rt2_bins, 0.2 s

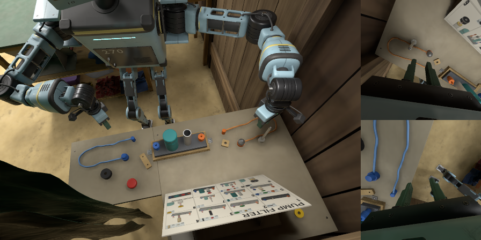R 399 -101 85, 1 0 -100, -72 -70 -1, 44. L 477 572 187, 0 0 -100, 53 -85 0, 25. Base. Camera 839 288 889, -48 -4 -87, 1 100 -6

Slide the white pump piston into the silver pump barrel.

0 128 128 128 128 128 128 152 127 151 112 129 128 129 198 128 128 128
